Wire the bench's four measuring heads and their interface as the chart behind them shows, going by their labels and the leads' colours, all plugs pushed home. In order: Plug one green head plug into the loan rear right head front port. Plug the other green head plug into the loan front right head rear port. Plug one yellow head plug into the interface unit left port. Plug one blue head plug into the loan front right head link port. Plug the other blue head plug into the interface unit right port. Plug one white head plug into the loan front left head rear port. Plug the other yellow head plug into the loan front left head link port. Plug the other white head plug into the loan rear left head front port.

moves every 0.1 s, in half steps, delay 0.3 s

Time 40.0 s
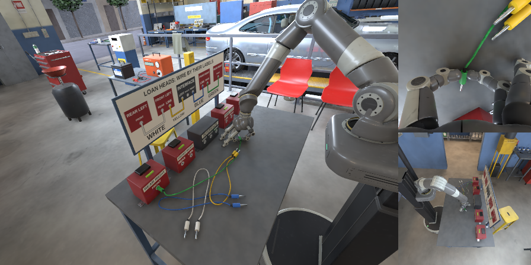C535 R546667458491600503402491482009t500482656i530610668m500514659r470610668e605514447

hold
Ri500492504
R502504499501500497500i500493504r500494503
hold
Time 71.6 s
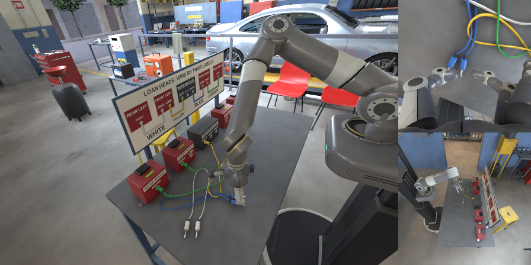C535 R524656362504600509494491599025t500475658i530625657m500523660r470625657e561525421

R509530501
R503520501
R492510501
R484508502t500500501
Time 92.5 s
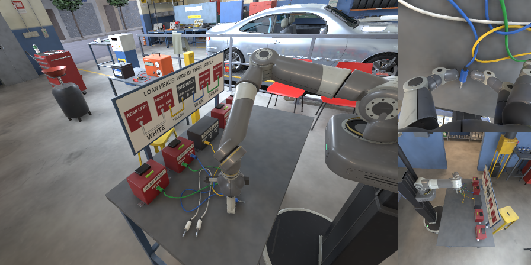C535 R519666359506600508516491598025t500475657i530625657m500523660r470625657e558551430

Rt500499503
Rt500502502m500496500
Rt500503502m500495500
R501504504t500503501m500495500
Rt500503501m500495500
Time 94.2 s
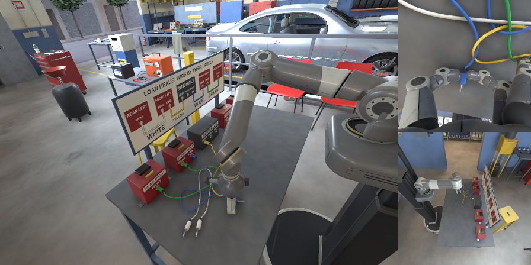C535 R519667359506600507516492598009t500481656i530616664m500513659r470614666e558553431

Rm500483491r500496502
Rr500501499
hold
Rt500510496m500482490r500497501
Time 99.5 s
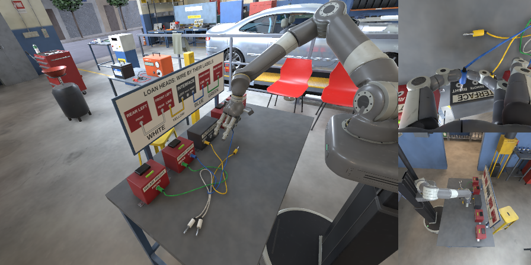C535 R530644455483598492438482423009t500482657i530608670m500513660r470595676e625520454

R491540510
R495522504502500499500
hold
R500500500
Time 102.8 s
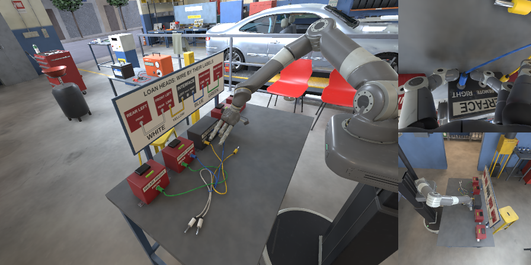C535 R521658464460592501454481413023t500476658i530622659m500522660r470619662e626533461

Rr500501499
hold
Rt500502500m500499500
Rt500505500m500495500
hold
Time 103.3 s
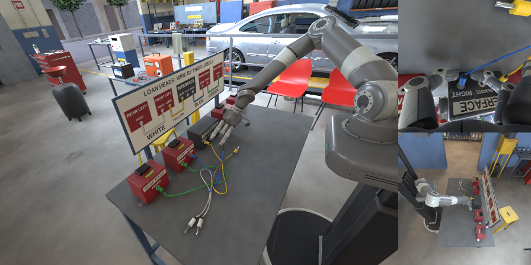C535 R522658464458591502455481413022t500476658i530624657m500522660r470624657e627532460

Rt500504500m500495500
Rt500503500m500495500
Rt500503500m500495500
Rt500503500m500495500
Rt500499500m500495500
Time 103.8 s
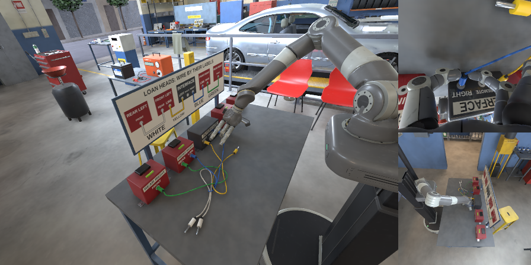C535 R522658464458591502454481413013t500481658i530624657m500517660r470624657e627532460

Rm500494500
Rm500494499
Rm500494499
Rt500502499m500497498
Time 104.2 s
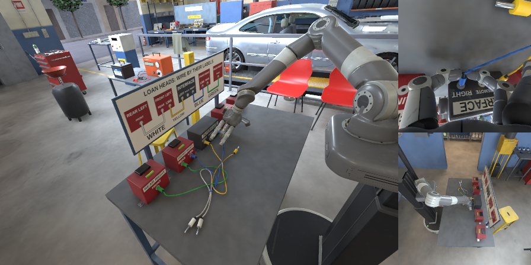C535 R522658464458591502454481413009t500481659i530624657m500514661r470624657e627532460

Rt500505498i500497503m500495497r500498502
Rt500507497i500494505m500492495r500495505
Ri500493506m500491495r500493506
Rt500506497i500492506m500490495r500492506
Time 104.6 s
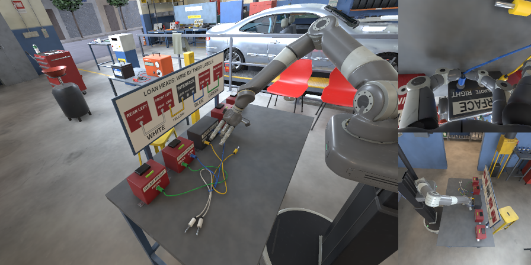C535 R522658464458591502454481413007t500480658i530624657m500511661r470624657e627532460

R498500501i500492506r500492506
Rt500506497i500492506r500492506
R496500501i500492505r500492505
R493500505i500492505r500492505
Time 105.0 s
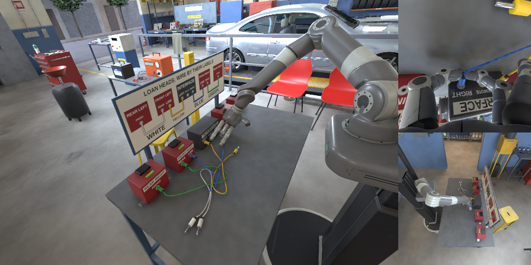C535 R522658464458591502454481413004t500483658i530616664m500510660r470616664e627532460

R490500508i500492505r500492505
R486500509i500492505r500492505
R483500512i500492504r500492505
R477498514i500494503r500493504
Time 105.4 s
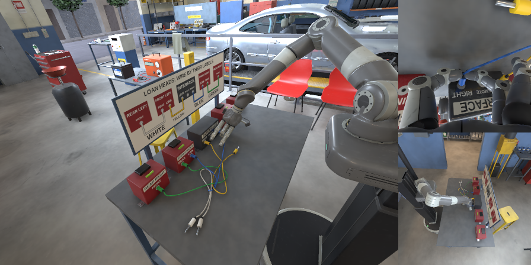C535 R522658464458591502454481413004t500483657i530606670m500510660r470607670e627532460

R474498518i500496502
R473498518i500496502r500498501
R476500517i500497501
R481498513
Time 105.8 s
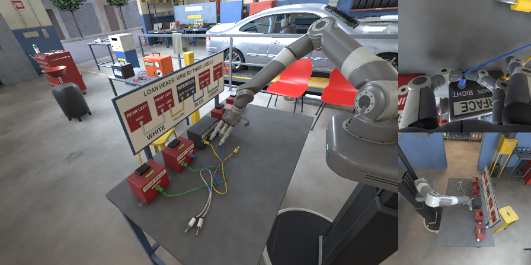C535 R521658465458591502453481414004t500483656i530598675m500510660r470598675e626533460

hold
R490500508
R496500501
R500500500
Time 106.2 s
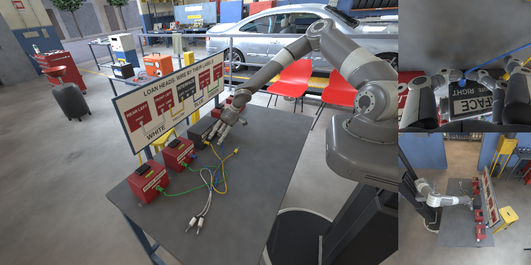C535 R519658466458591502453481414004t500484656i530594676m500511660r470597676e625534461

Rr500499500
R498500501
R498500501500498500500r500499500
Rr500499500
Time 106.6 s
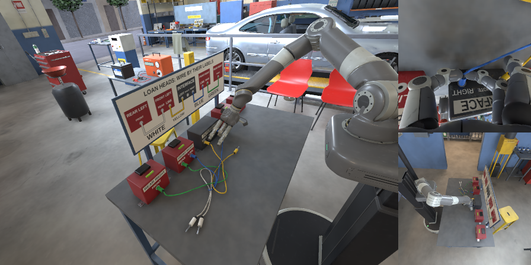C535 R519658466458591503454481413004t500483657i530594676m500511660r470597676e625533461

Rt500503499i500505498m500493496r500503498
R500500500t500498500i500516492m500502499r500516491
R500498500t500493502i500526484m500510500r500527483
Rt500492502m500511500r500521487
R503488497t500492502i500514489m500511500r500514489
R508474493t500496500i500508493m500506500r500506494
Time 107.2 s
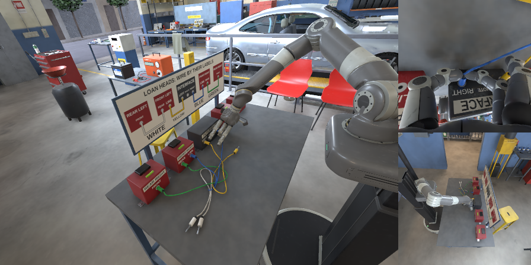C535 R519658466458591502454481413004t500483657i530597675m500511660r470597675e625533461

R510460486502496499500m500502500e520476491
R510452473501492497500t500500499m500499500r500503497
R504448452505486496500r500503497
R496450427513480493500r500503497
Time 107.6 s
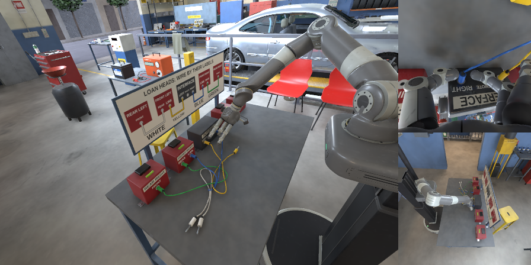C535 R519656466458591502455481413024t500476659i530621660m500523660r470621660e627531460

R486460407519476493500r500503497e454430459
R477470398523470494500r500507494e435438455
R470482398528466494500e421446451
R466490398530464496500e415460452
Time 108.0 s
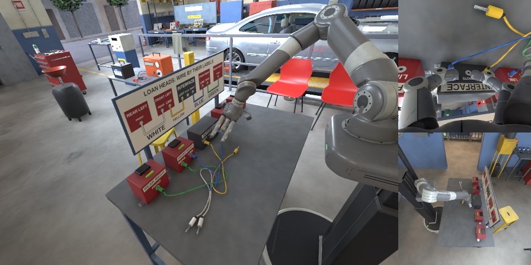C535 R521645458459591502462485409024t500475658i530625657m500523660r470619662e627520454

R463494396529460498500r500503497e420476458
R462498399527454499500e425488463
R460500400521450499500e432494465
R460500400516446497500r500503497e439494464
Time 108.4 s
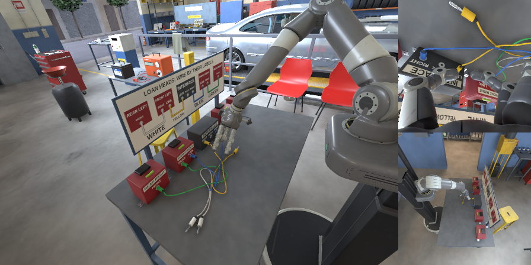C535 R516639435461592511485505401024t500475658i530625657m500522660r470623658e611508444

R460498400515444495500e440494462
R461498401515444495500e441496459
R461500401516444497500e442498457
R461500401516444497500e444500456
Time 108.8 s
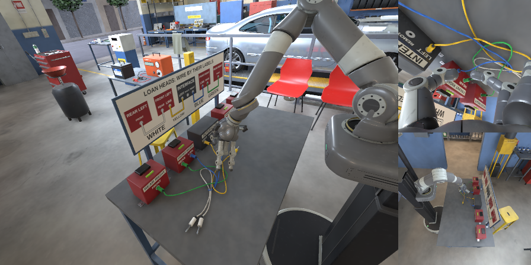C535 R506639410457590512526525407024t500475658i530625657m500522660r470622660e595506436

R463498407513448493500
R467498418507454489500
R468498427504458486500
R471500436502462482500
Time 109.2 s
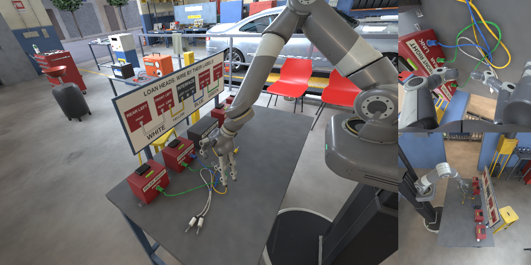C535 R497639387457590505564534431024t500475658i530625657m500522660r470622659e582506426

R474502444501468478500
R474502445501470478500
R472508438502468476500e443562488
R466516423504462469500e423578468
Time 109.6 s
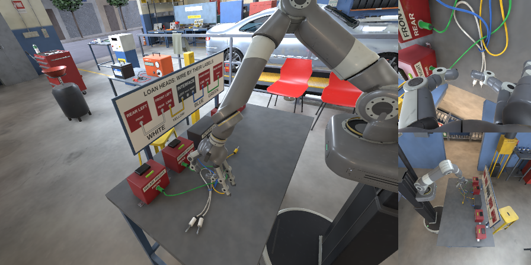C535 R491639372464593497584530455024t500475658i530625657m500522660r470622659e572508418

R464528417505460466500
R468538420505466471500
R476544432505474477500
R483544453504480488500
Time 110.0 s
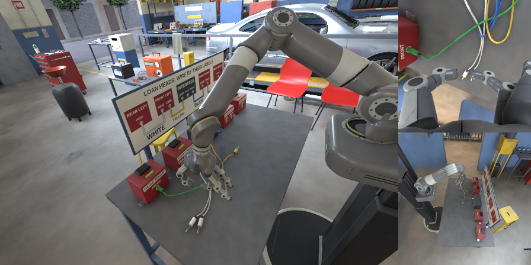C535 R484641356488599492598510482024t500475658i530625657m500522660r470623659e559522415

R488538472502488495500
R494520489
hold
R501498502501500502500
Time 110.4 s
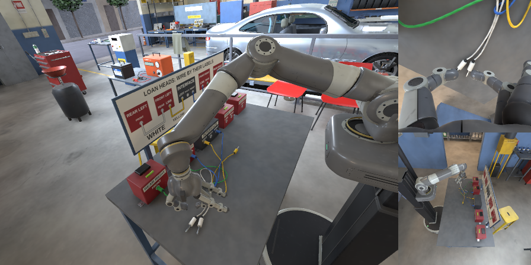C535 R479650341508600495600492503024t500475658i530625657m500522660r470623659e544537398

hold
R499502496500506500500
R493512486500520500500
R488520477500530500500
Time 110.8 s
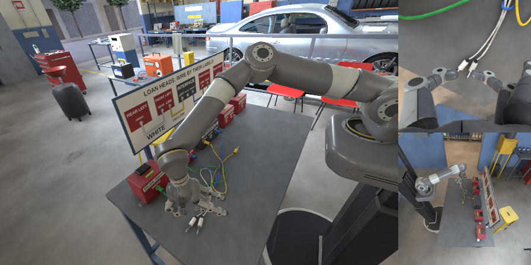C535 R478653340509600496599491505024t500475658i530625657m500522660r470623659e543539396

R488520477500534500500
R491518480501534502500e494520494
R491518482501534502500e493520492
R493522481498532501500
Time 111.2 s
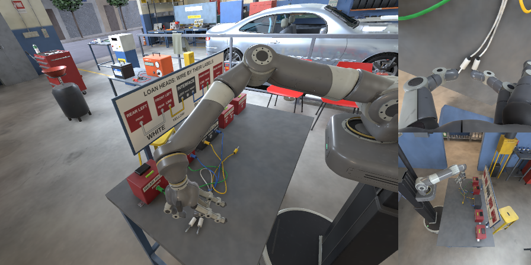C535 R477655337508600495599491492024t500475658i530625657m500522660r470623659e541541393

R493532481498524501500
R493534487501516502500
R496530495
R503520501
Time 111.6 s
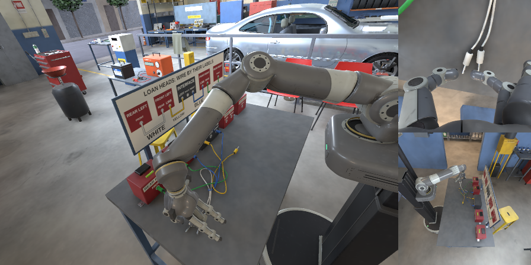C535 R475660332507600493594491466024t500475658i530625657m500522660r470623659e540545391

R506508511
R510502518
R513502519
R512502517t500500501
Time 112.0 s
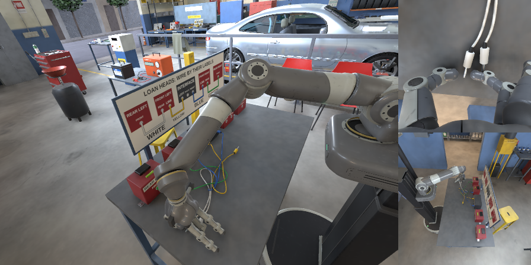C535 R474666330505600493591492460024t500475657i530625657m500522660r470623659e538549389

R510502518
R511502519
R513502519t500499501
R512502517
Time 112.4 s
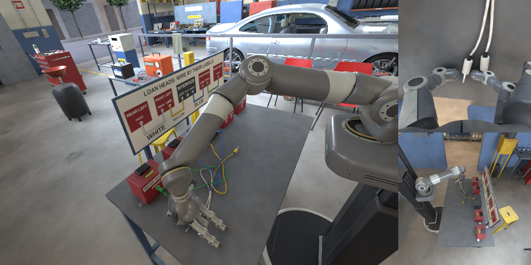C535 R476666334505600493591493460024t500476657i530625657m500522660r470623659e540547392

R512502517
R510502516
R503504508
R500506500
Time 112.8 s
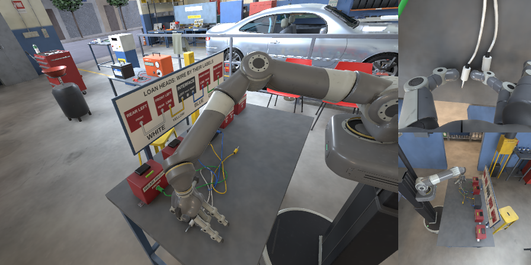C535 R479666338505600493591493460023t500476657i530625657m500522660r470623659e541546396

Rt500498502
R499504498499500498500
hold
Rt500497502
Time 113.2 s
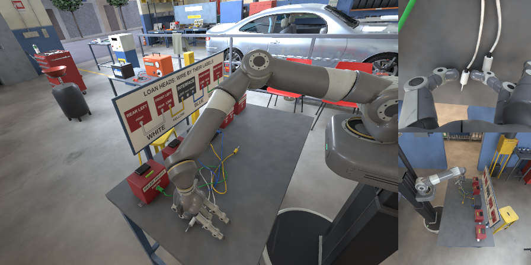C535 R480667340505600493591493460023t500476657i530625657m500522660r470623659e542545397

Rt500502502m500496500r500502498
Rt500503501m500495500
R501502497t500504501m500495500
Rt500504500m500495500
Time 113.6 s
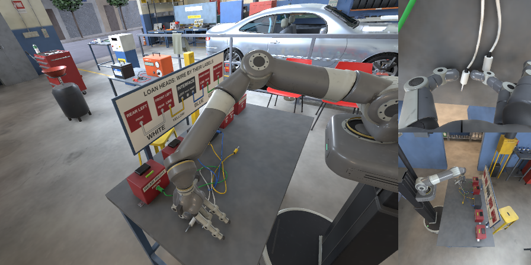C535 R480666340505600493591492459023t500476657i530625657m500522660r470623659e541545397

Rm500495500
Rt500503500m500495500
Rt500500499i500499501m500497498
Rt500504497i500494505m500491494r500499500
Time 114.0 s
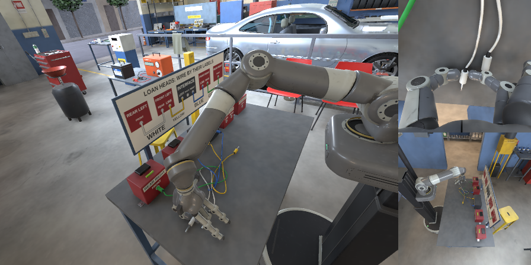C535 R480666339505600493591492459014t500480658i530625657m500517660r470622660e541545397

Rt500508495i500493506m500485491r500496503
Rt500509495i500492506m500485491r500493505
Rt500510495i500492506m500485492r500494504
Ri500492506r500496502
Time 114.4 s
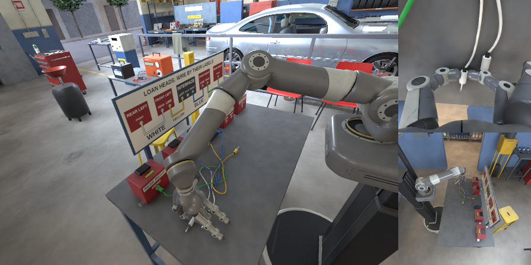C535 R480666339506600492591492459011t500481657i530623658m500515659r470621661e541545397

Rt500510495i500492505
Rt500510495i500492505m500485492r500502499
Ri500492505
Ri500492505
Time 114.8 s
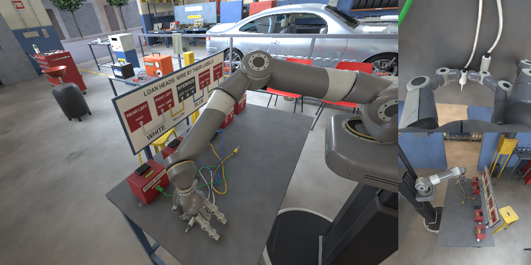C535 R480667339506600492591492459009t500482657i530613666m500513658r470607671e541545397

R499500503i500492505
R498490501
R498478501i500492505m500484492
R498464494t500509496i500493503m500486494
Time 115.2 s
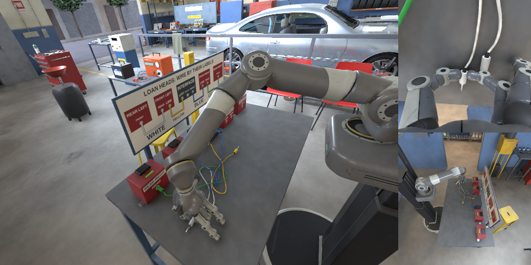C535 R480667339506600492591491459008t500482657i530607670m500514658r470607671e541545397

R495452487499500503500t500505498i500496502m500491497r500499500
R488440472499502504500t500504498m500494497e507472495
R484434461498504507500i500497501m500493497e507470489
R480426454497506510500i500498501r500504498
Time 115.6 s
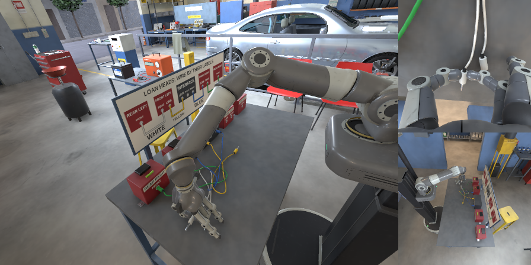C535 R480663339506600492591492459008t500482657i530599675m500514659r470608670e542542397

R480418450496508512500
R485412457495508515500
R491406463495508515500
R494402472495510515500e530442506
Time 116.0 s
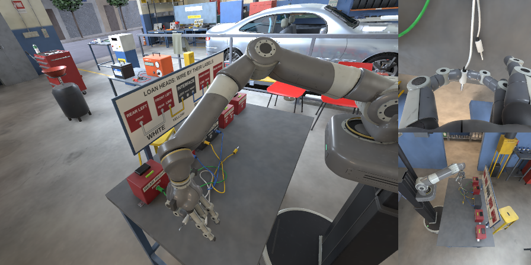C535 R476647331500600491590496457009t500482657i530594677m500514660r470602674e544535395

R500402477493510517500
R503402484493510517500
R505400485493510517500
R504400486494508519500t500505497m500491495
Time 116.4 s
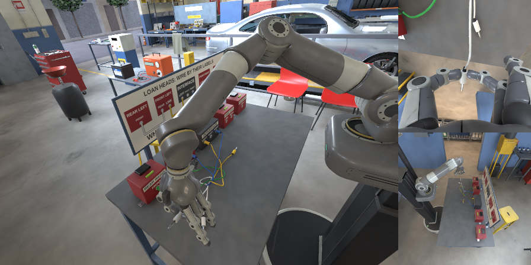C535 R473626322488598487587504450009t500482657i530595677m500514660r470605672e549522394

R504402486493510517500t500506497m500489494e549446506
R505402485493510517500t500507496m500487493e546452503
R504402486495508517500t500509496m500486492
R504402486495508515500t500510495m500484491
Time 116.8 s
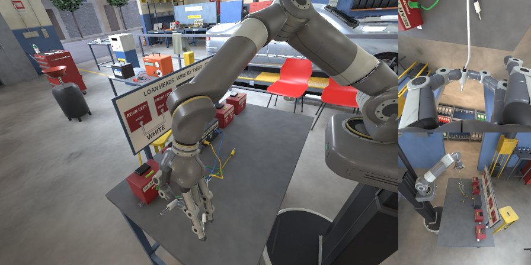C535 R474604319472595484581514444009t500482657i530595677m500514660r470605672e560507395

R504402486495508515500m500484490
R502406487496508512500t500511494m500482490
R504412486497506510500
R502424489498504507500
